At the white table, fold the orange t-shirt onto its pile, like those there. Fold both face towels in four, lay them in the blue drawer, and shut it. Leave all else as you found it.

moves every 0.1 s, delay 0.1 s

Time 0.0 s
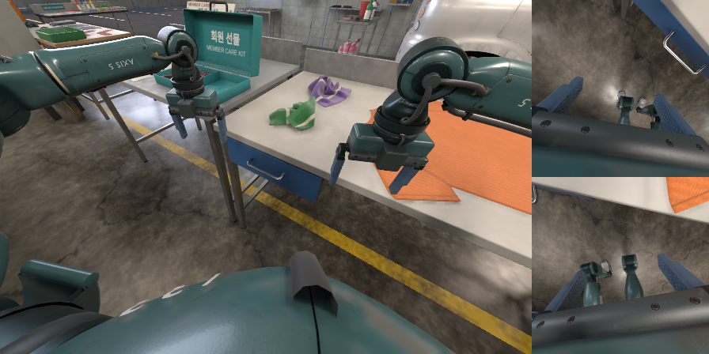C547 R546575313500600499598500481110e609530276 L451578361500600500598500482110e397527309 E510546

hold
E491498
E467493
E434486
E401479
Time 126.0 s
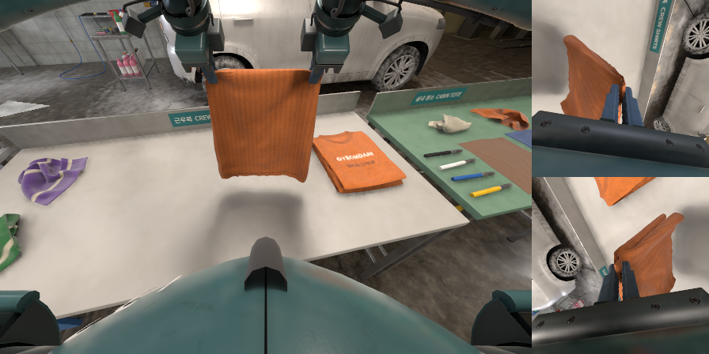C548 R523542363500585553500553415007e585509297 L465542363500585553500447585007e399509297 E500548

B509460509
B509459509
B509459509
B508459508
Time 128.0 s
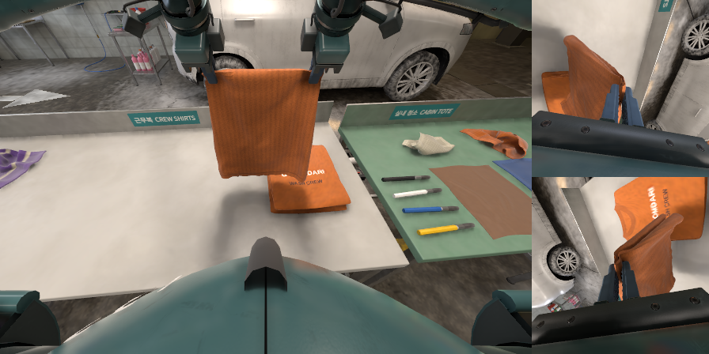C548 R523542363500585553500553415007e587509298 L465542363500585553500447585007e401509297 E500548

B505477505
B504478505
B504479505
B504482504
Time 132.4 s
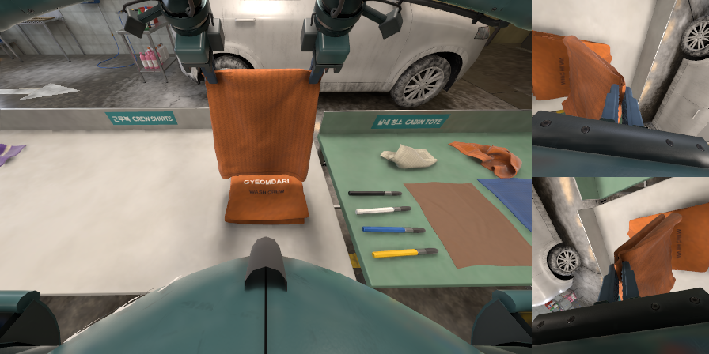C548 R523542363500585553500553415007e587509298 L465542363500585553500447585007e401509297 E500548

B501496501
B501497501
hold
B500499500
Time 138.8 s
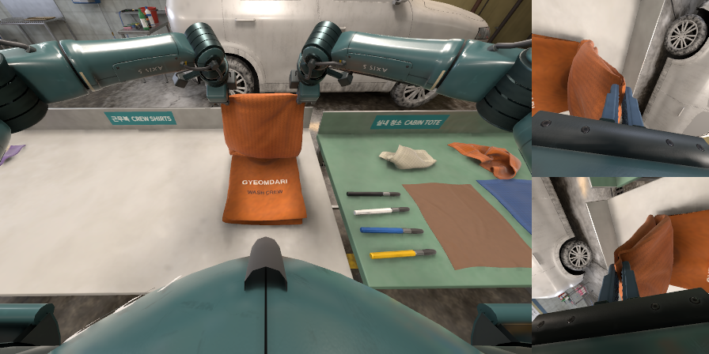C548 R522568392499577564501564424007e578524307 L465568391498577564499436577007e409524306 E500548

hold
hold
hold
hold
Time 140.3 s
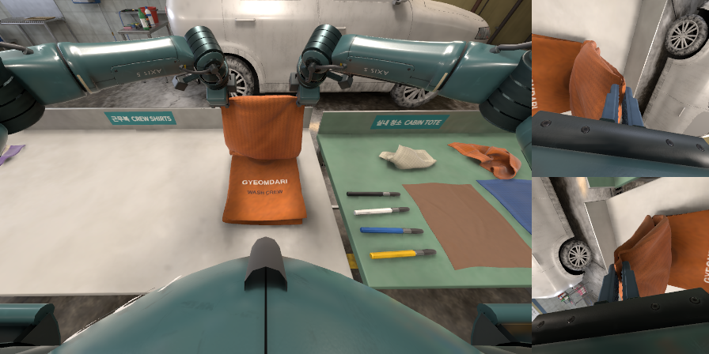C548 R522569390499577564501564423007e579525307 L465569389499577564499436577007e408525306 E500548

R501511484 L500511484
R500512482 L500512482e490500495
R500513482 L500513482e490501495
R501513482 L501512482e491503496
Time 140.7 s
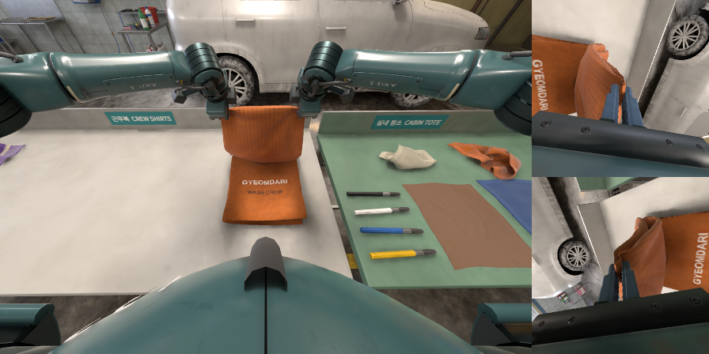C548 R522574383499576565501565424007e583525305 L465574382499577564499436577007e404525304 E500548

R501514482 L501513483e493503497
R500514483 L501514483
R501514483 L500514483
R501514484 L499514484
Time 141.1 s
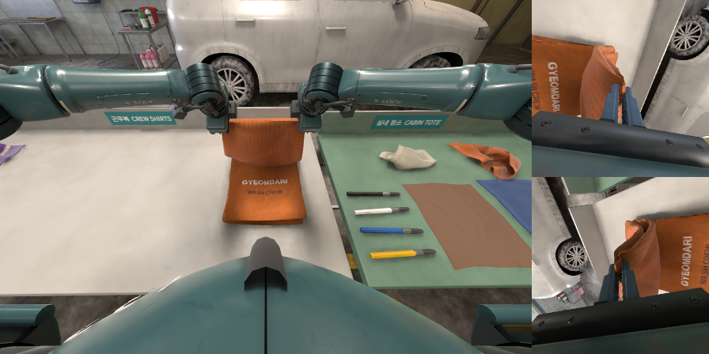C548 R522580375499576565501565424007e587527304 L465580374499577564499436577007e401527303 E500548

R500515484 L500514484
R500515484 L501515484
R500515484 L501515484501500500500
R501516484 L500516485
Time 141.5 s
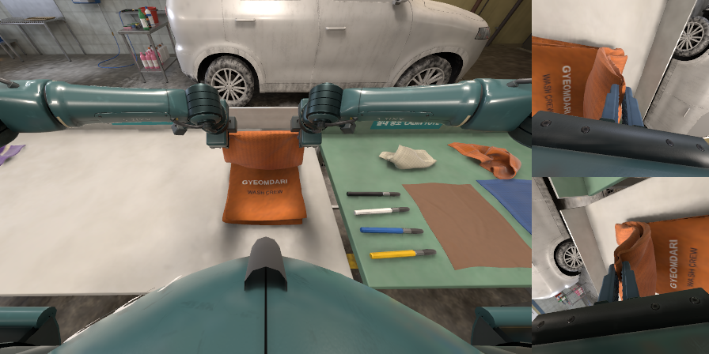C548 R523586368499576565501565424007e590529303 L465586367498577564499436577007e398529302 E500548

R501516485 L500516485
R501517485 L500516485
R500516485501500500500 L500516485
R500516485 L500516485
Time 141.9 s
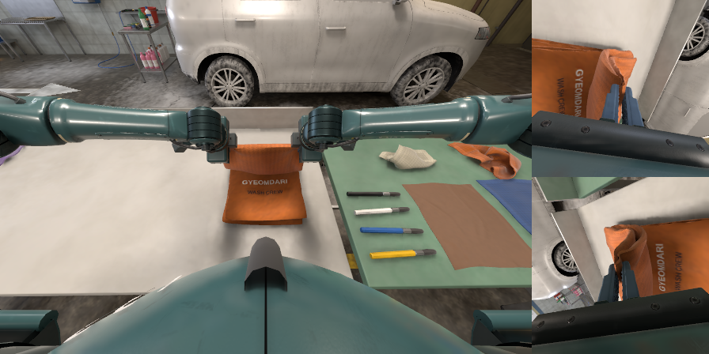C548 R523593362499576565501565424007e591533302 L465593361498576565499435576007e397533301 E500548

R500516485 L500517485501500500500
R501516486 L500516486
R501516486 L500516486
R500516485e501506500 L501516485
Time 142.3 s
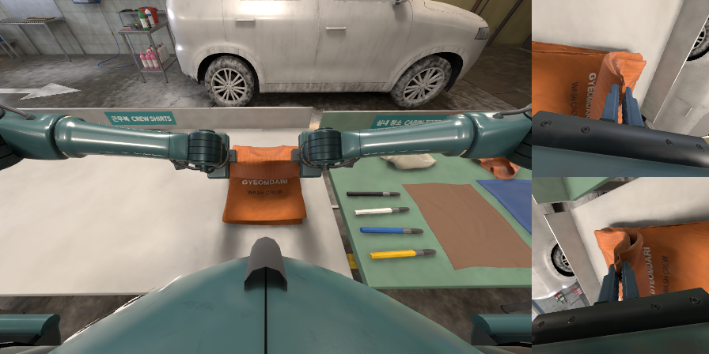C548 R523600355499576565501565424007e593537301 L465600354499575566499434575007e396537301 E500548

R500517485e500507500 L501516484e500505500
R500516485501500500500 L501515485501500499500
R500516485 L500516486
R501516485 L500517485
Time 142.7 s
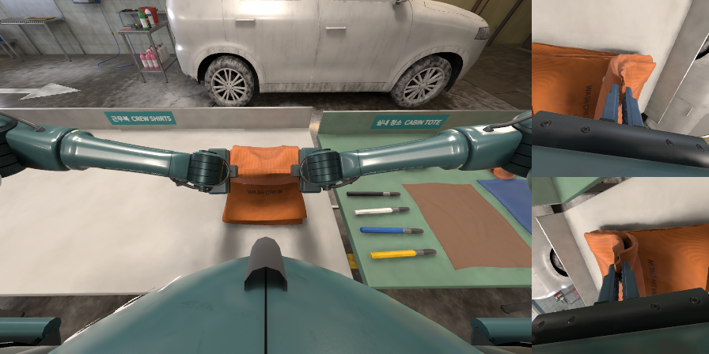C548 R523607348499575566501566425007e593540301 L465607348499575566498434575007e396540301 E500548

R500515486 L500516485
R500516485501499500500 L501516485501500500500
R500516485 L501515486
R501517485 L500516485
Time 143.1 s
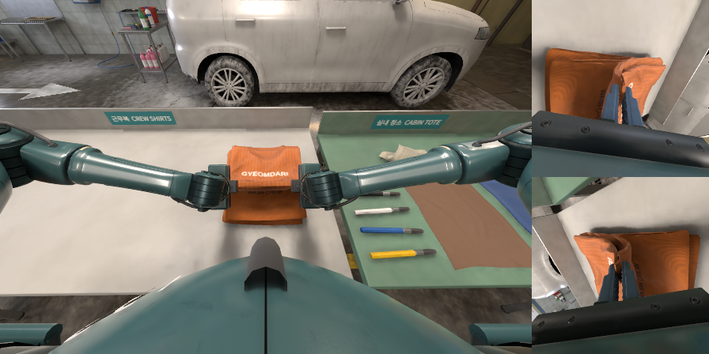C548 R523614342499575567501567425007e593545301 L466614341499575567498433575007e396545300 E500548

R500516486 L500517485
R500516486e495508501 L500517486
R500516487e497509500 L500516487
R500514489e498510499 L500513489
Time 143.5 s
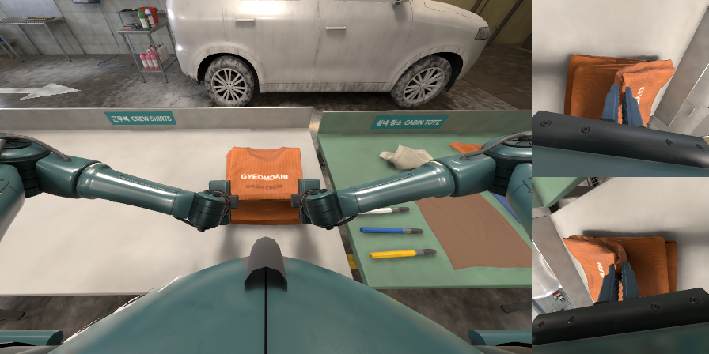C548 R523621336499574567502567426007e593550300 L465621335499574567498433574007e396551300 E500548

R500511491 L500511491
R500508493 L500508493
L500504496
R500501499
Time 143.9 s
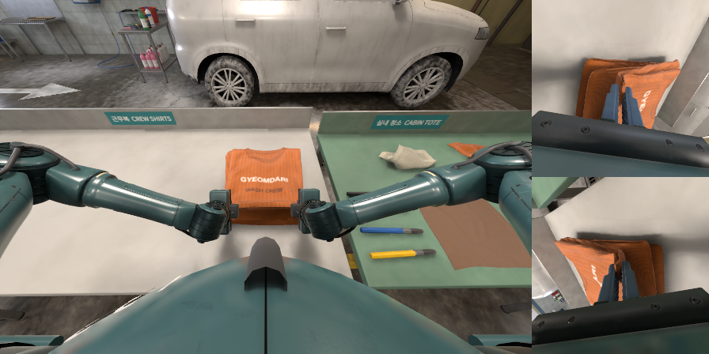C548 R523626332499574567502567426007e592554300 L466626331499574567498433574007e397554300 E500548

R500500500
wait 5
R500503497 L500503497
R500507494 L500507494
R500509492e492497506 L500509492e506499503
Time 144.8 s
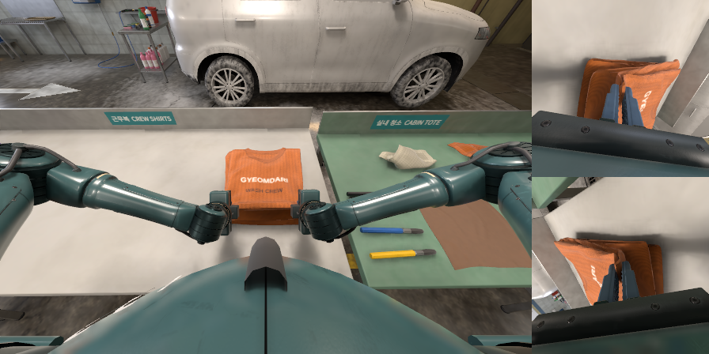C548 R523627332499574567501567426007e592554300 L466626331499574567498433574007e397555299 E500548

R501508492e488488510 L500507493e509494506
Re491489507 L500504496
hold
hold
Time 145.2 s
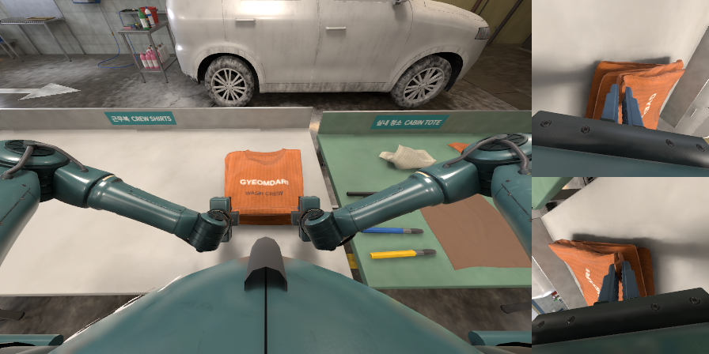C548 R523629329498574567502567426007e589552302 L466629328499574567498433574007e399554301 E500548

hold
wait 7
R500500500500501500505 L500500500500500501505
hold
R500500499500500500512 L500500500500500500513
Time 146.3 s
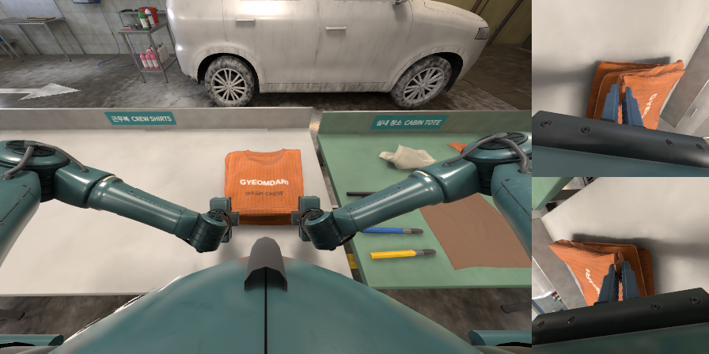C548 R523629329499574567501567426013e588552303 L466629328499574567499433574012e400554301 E500548

L500499499
hold
hold
R500499498500500500506 L500500499500500500506
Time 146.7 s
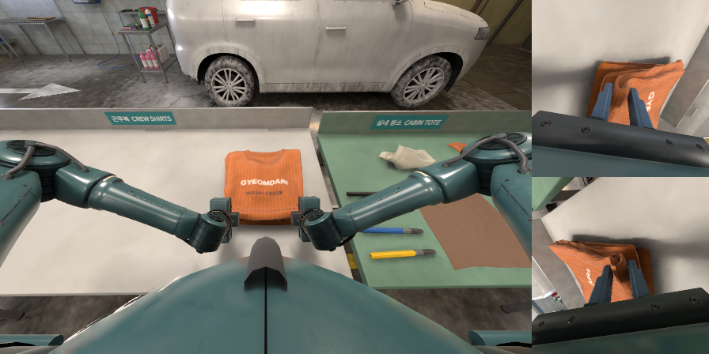C548 R523629329499574567501567426025e588552303 L466629328499574567499433574025e400554301 E500548

R500498495499500500500 L500499495499500500500
R500498490497500500500 L500498489497500500500
R500497483496500500500 L500497483496500500500
R501496480496500500505 L500496481496500500505
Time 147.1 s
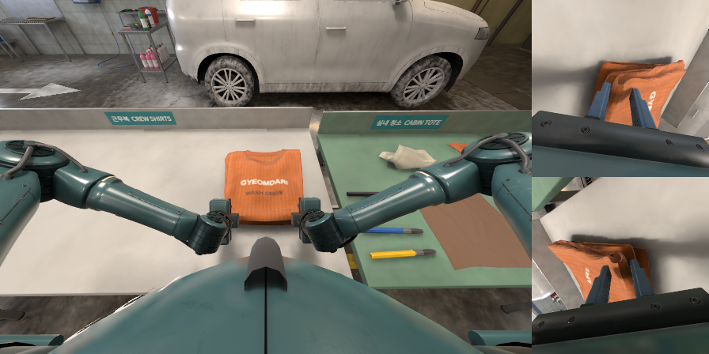C548 R523629327499576565501565424031e589551302 L466629325499576565499435576031e399554301 E500548

R501495481495500500500 L501495482495500500500
R500494485494500499504 L501493485494500500504
R500492487493500499500 L500491487493500500500
R500489488492500500505 L500489488492500500504
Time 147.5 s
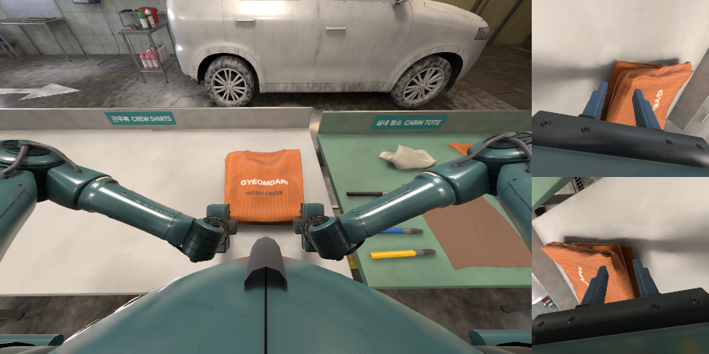C548 R523627319499580559501559420040e590551302 L466626318499580559499441580040e398553301 E500548

R500487489492500500500 L500488489492500500500
R501486491492500500503e503483500 L501486491492500499504e496485500
R500485493492500500500e502482500 L501485493492500499500
R500486495494500500500e502486499 L500486495494500500500
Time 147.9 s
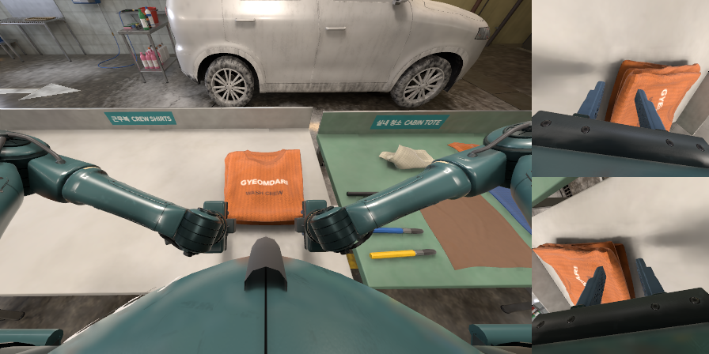C548 R523621314499587549501550413048e592545302 L466621313499587549499451587048e396548300 E500548

R500489496495500500500e503492498 L500489496495500500500
R500492497496500500500e503495498 L500492497496500500500
Re501498499
R500500500500500500503 L500500500500500500503
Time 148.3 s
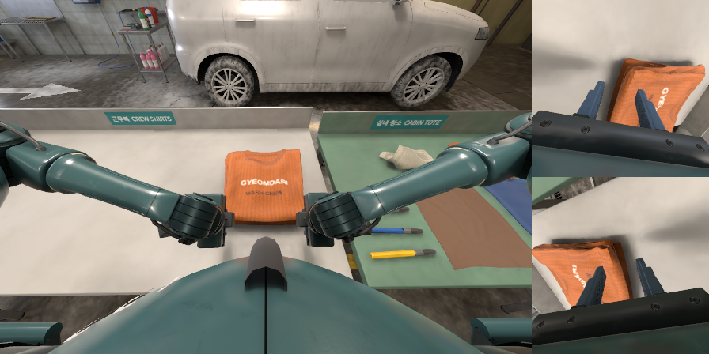C548 R523616312499591542501542409048e593541301 L466616311500591542499458591048e395544300 E500548

hold
hold
hold
hold
R502499500499497499500 L498499500499503501500
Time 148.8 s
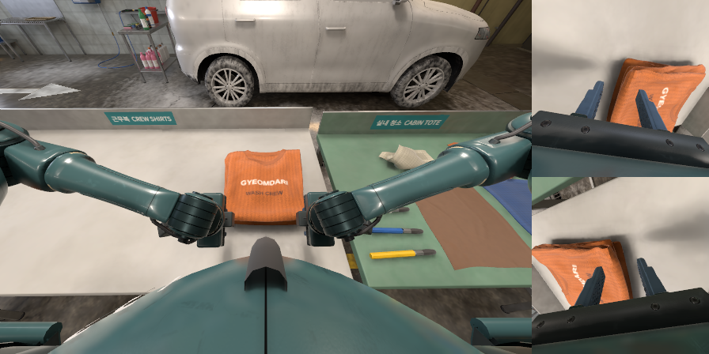C548 R523616312499591542501542409051e593541301 L466616311500591542499458591051e395544300 E500548

R504497500498494498500 L496497500498506502500
R506496500497491497500 L494496500497508503500
R508495500496489496503 L492495499496510503503
R510494499495488496500 L490494498495513504500
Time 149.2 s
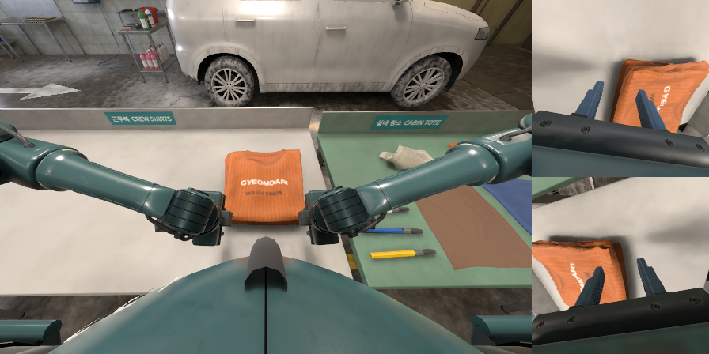C548 R525615312498592540510540409051e595538300 L464615311500592540506460591051e393542299 E500548

R511494499495486496503 L489494498494514504500
R512494499495485496500 L489495499494515504500
R512494499495486495500 L488495499494514504500
R512494499495486495500e508484491 L487495499495514504500
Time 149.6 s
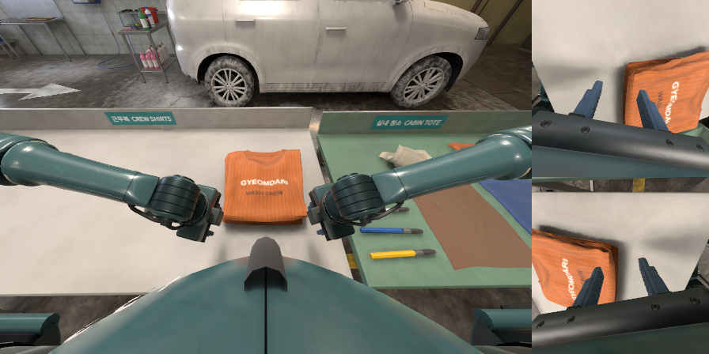C548 R529613312496595532530532410055e601533295 L460613311503595532527468591054e387536294 E500548

R512495499494486495500e508486491 L487495499495515504504
R512495500494486496500e508490490 L486495499494515505500
R513496500495486496504 L486496499494514505500
R514496500495485495500 L486496499495514504500
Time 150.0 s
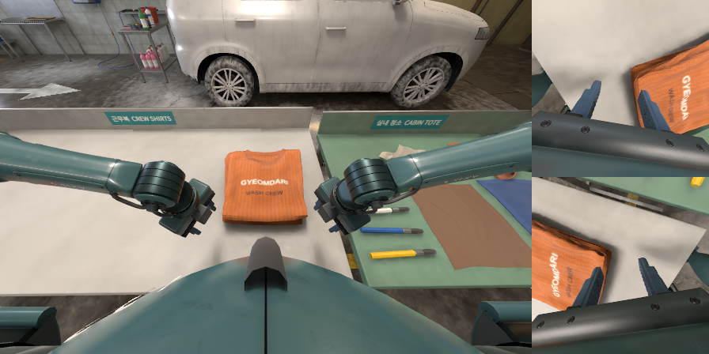C548 R535610311497597523551522417055e605527291 L454610310503597524548478585058e382532289 E500548

R513497499495485495503 L486497499495514504500
R514497500495485496500 L485497499495515504500
R514497500495485496500 L485497500495515504503
R514497502496485497500 L485497501496515503500e492494489
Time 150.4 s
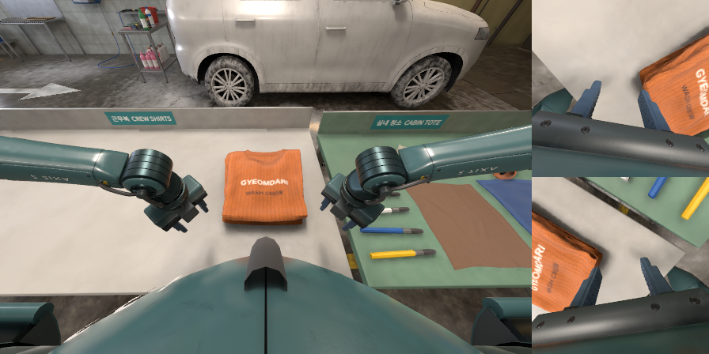C548 R541609311499599516569512429060e609525287 L448609310501599516567487573058e378530284 E500548

R514498503497484498500 L484498502497516502500e491496487
R514498504498484499500 L484498503497516501500e490498486
R514497505498485499500 L484498505497516501500
R515497508498485498500e509507490 L484498507497516501500
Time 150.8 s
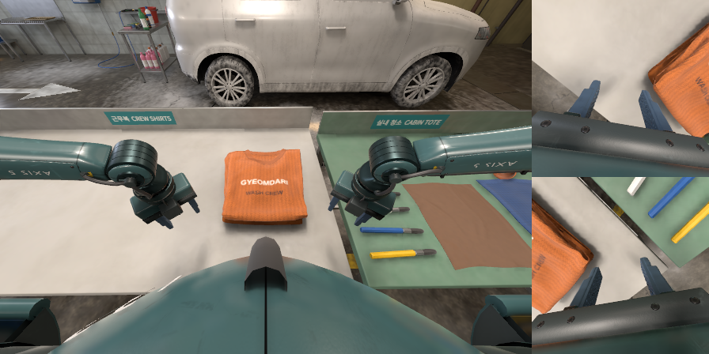C548 R547608312498599511584507446060e612524282 L441608310501599511582493557061e374528279 E500548

R515498509497484498500e507509492 L483498507497516502500
R515499509497484499500 L482498508498516502500
R516498510497484499500 L481498510498516501500
R516498511498484498500 L481499510497516501500
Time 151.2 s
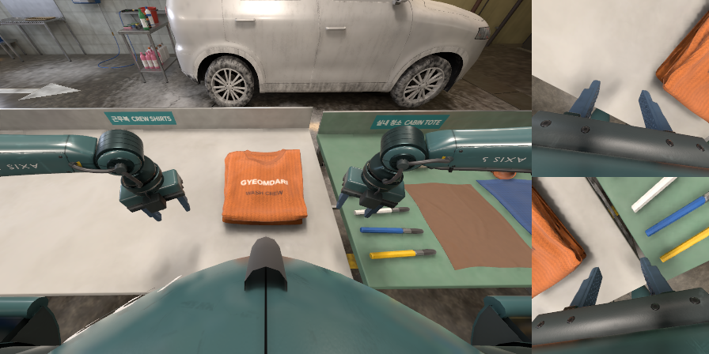C548 R553607316498600506594504467060e616527278 L434607314501600506593496536061e371528274 E500548

R516499512498484498500 L481499510497515502500
R515499511498485499500 L483499510498514502500
R514499510498487499500 L485499509498513501500
R511499508498490499500 L487499507498511501500
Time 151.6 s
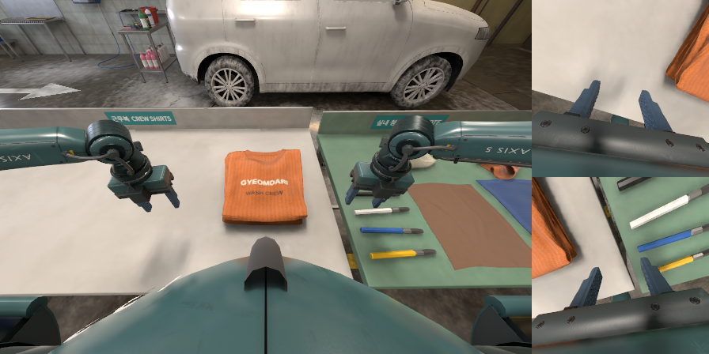C548 R560606320499600502599501490060e617527276 L426606318501600502599499514061e370529271 E500548

R508500506499492499500 L490500506498508500500
R505500503 L495500504499504500500
hold
R500500500500500500500 L500500500
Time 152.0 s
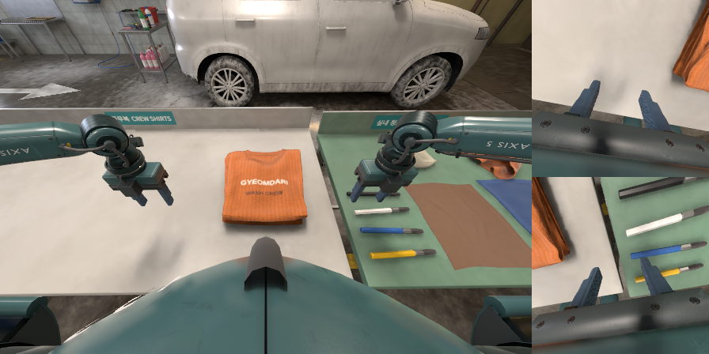C548 R564606323500600500600500502060e617527276 L422606321501600500600499502061e369529271 E500548

hold
hold
hold
B500502500
B500504500
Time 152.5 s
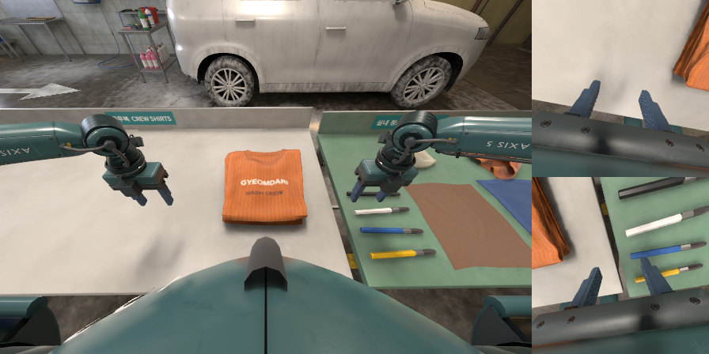C548 R564606323500600500600500502060e617527276 L421606321500600500600500502061e369529271 E500548

B499505500
B499507500
B499508500
B500509500
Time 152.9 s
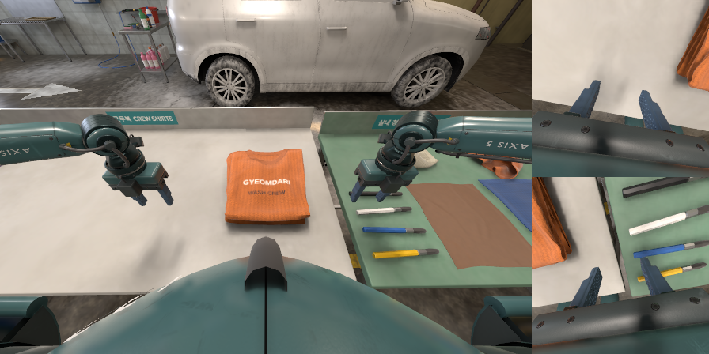C548 R564606323500600500600500502060e618527276 L421606321500600500600500502061e369529271 E500548

B500511500
B499513500
B499514500
B499514500
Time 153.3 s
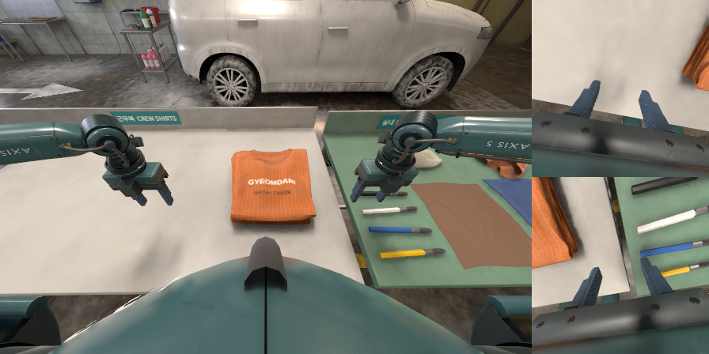C548 R564606323500600500600500502060e618527276 L422606321500600500600500502061e370529271 E500548

B499516500
B498518501
B498519501
B498520500
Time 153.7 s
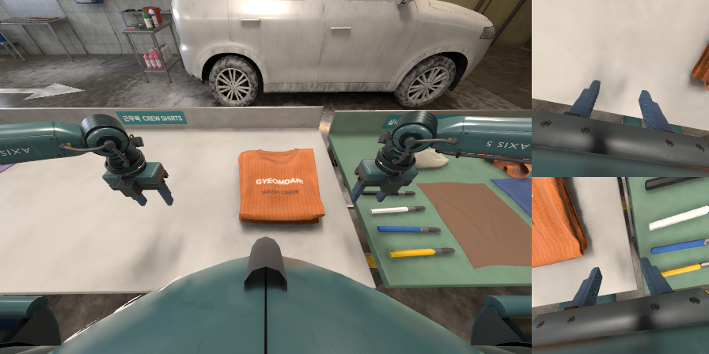C548 R564606323500600500600500502060e618527276 L422606321500600500600500502061e370529271 E500548

B499522500
B498523500
B498524500
B498525500
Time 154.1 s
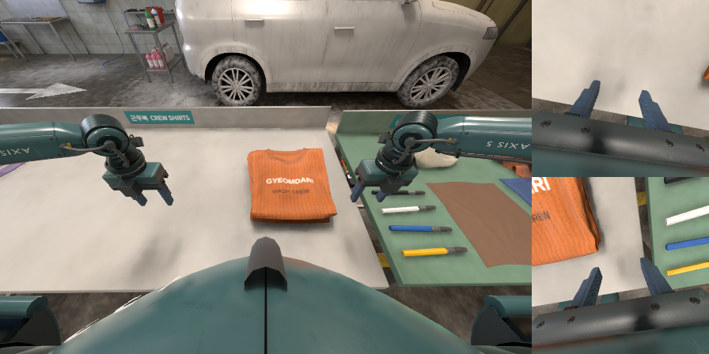C548 R564606323500600500600500502060e619527276 L422606321500600500600500502061e371529271 E500548

B498526501
B498528501
B498529500
B498530500
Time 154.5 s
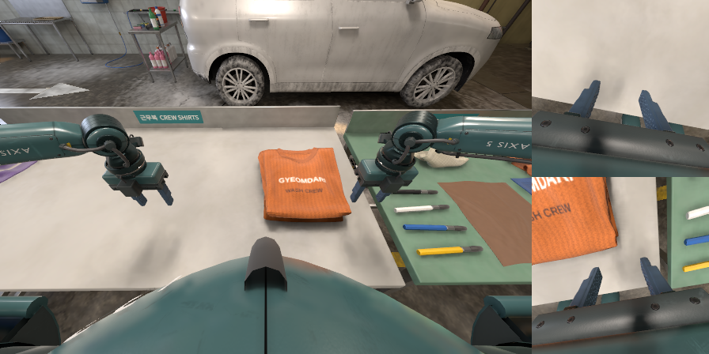C548 R564606323500600500600500502060e619527276 L422606321500600500600500502061e371529271 E500548

B497531500
B497532500
B498532500
B498533501
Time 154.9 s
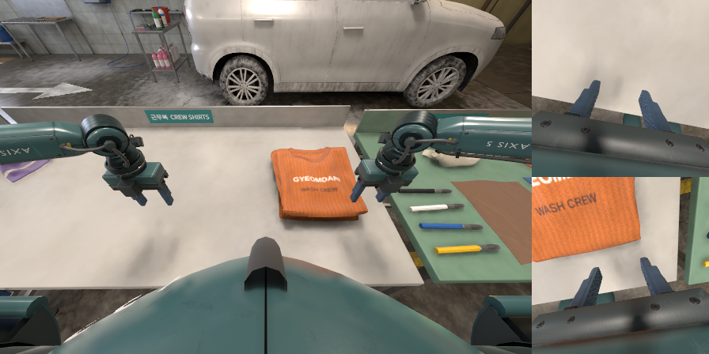C548 R564606323500600500600500502060e619527276 L422606321500600500600500502061e371529271 E500548

B497534501
B497535500
B497536500
B497537500
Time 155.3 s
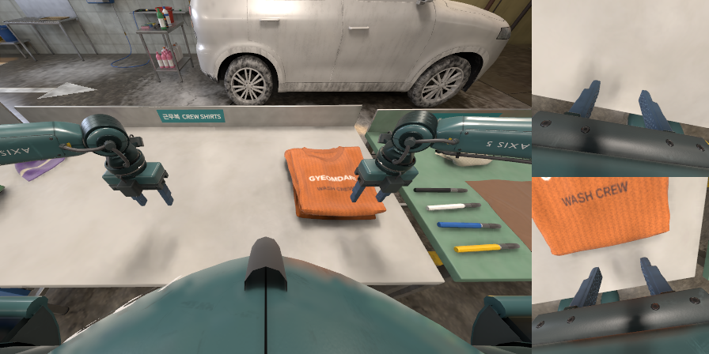C548 R564606323500600500600500502060e619527276 L422606321500600500600500502061e371529271 E500548

B497538501
B497538501
B497539501
B497538500
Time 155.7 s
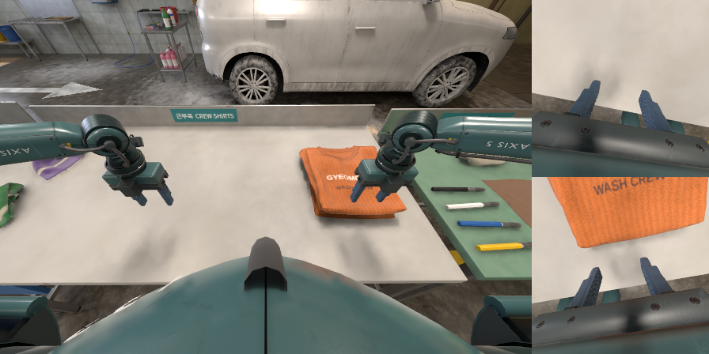C548 R564606323500600500600500502060e619527276 L422606321500600500600500502061e371529271 E500548

B497539500
R501500500 B497540500
B497540500
B497540501
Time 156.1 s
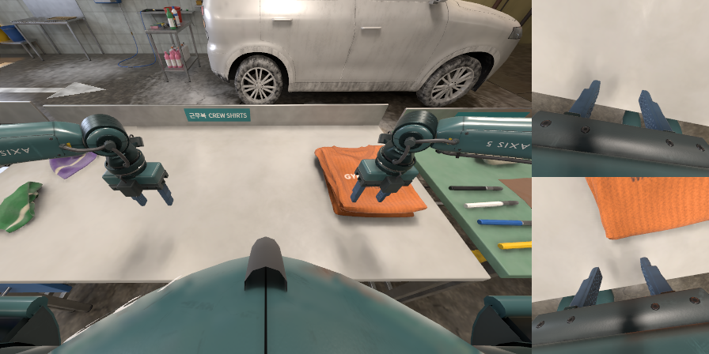C548 R564606323500600500600500502060e620527276 L422606321500600500600500502061e371529271 E500548

B497541501
B497541500
B497542500
B497541501
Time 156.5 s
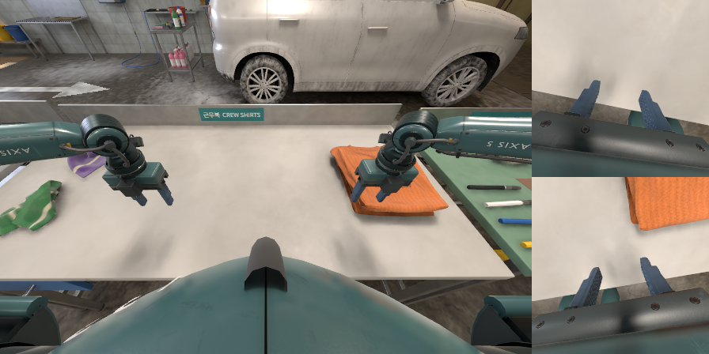C548 R564606323500600500600500502060e620527276 L422606321500600500600500502061e371529271 E500548

B497541501
B497541500
B496541500
B496541500
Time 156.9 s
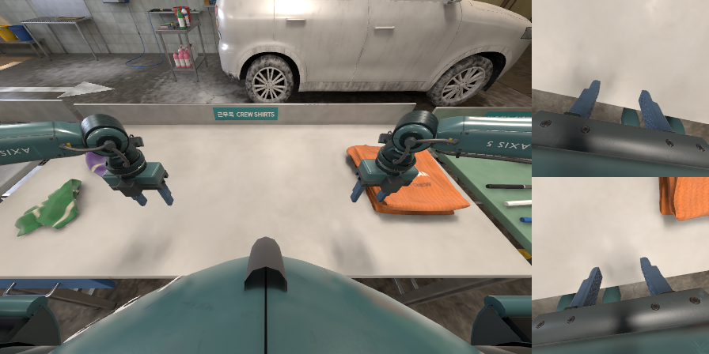C548 R564606323500600500600500502060e620527276 L422606321500600500600500502061e371529271 E500548

B497541501
B497541501
B497540500
B497540500
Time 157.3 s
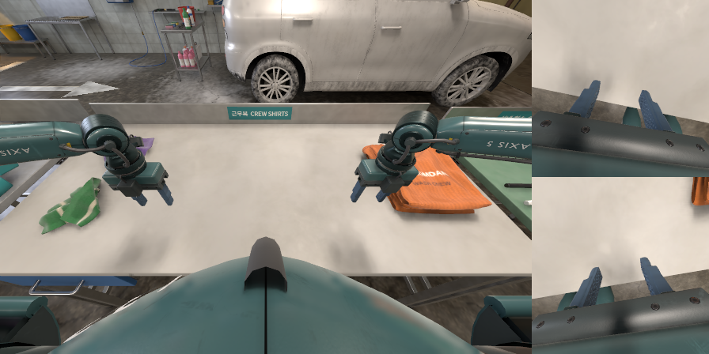C548 R564606323500600500600500502060e620527276 L422606321500600500600500502061e371529271 E500548

B497540500
B497540501
B497540501
B497538500
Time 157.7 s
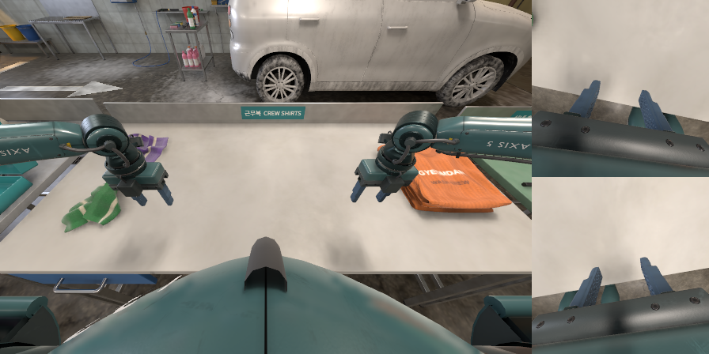C548 R564606323500600500600500502060e620527276 L422606321500600500600500502061e371529271 E500548

B497538500
B497537500
B497537501
B497536501
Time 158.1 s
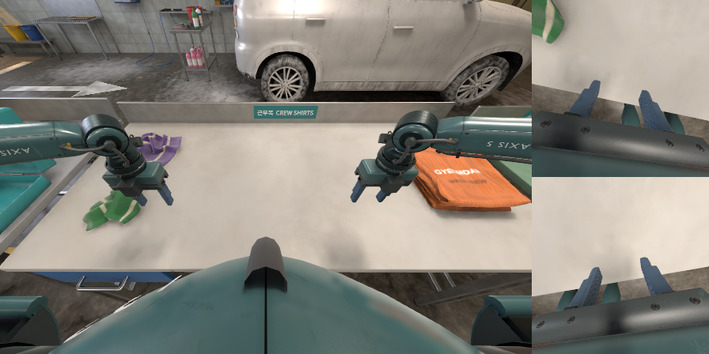C548 R564606323500600500600500502060e619527276 L422606321500600500600500502061e371529271 E500548

B497536500
B497535500
B498534500
B498533501
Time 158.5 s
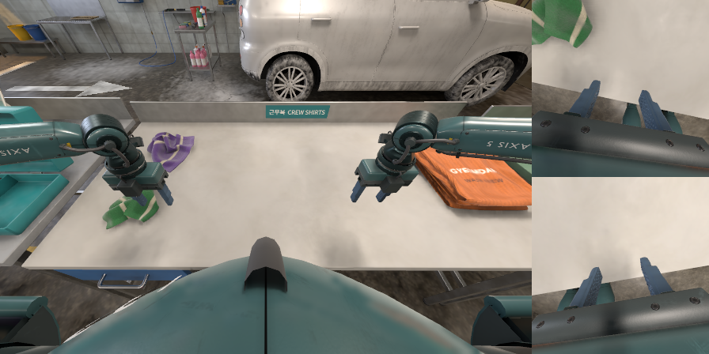C548 R564606323500600500600500502060e619527276 L421606321500600500600500502061e371529271 E500548

B498532501
B497531500
B497530500
B498529500
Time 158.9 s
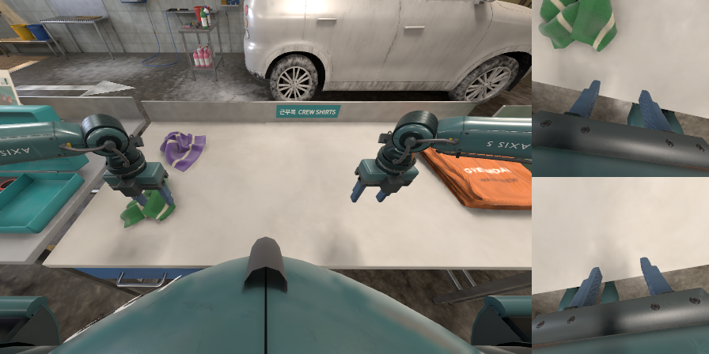C548 R564606323500600500600500502060e619527276 L422606321500600500600500502061e371529271 E500548

B498528500
B498527500
B498526501
B498524501
